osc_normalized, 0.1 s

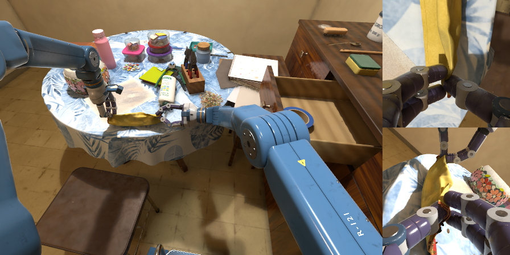R 638 206 828, 2 99 -14, 70 9 71, 0, tips 0 -6 147, 12 5 148, -12 6 148. L 612 400 833, 7 2 -100, -99 -15 -7, 0, tips 0 6 143, 12 -7 146, -12 -7 145. Head 9 47. Camera 154 12 1320, 66 10 -74, 15 -99 0

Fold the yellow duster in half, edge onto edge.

[-0.038, -0.007, -0.038, -0.027, -0.066, 0.044, 1.00, 0.000, 0.000, 0.000, 0.000, 0.000, 0.000, 0.000, 0.000, 0.000, -0.047, -0.009, -0.041, 0.002, -0.013, 0.008, 1.00, 0.000, 0.000, 0.000, 0.000, 0.000, 0.000, 0.000, 0.000, 0.000, 0.000, 0.000]
